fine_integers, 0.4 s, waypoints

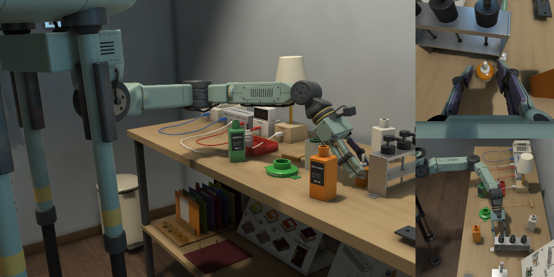R 579 -559 800, -15 -68 -71, -98 21 0, 48. Camera -488 -892 1166, 77 59 -25, 60 -80 -5
57915,-55862,80023,15450,-19218,6338,4825

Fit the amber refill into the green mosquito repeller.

57881,-55921,79859,15487,-19235,6282,0
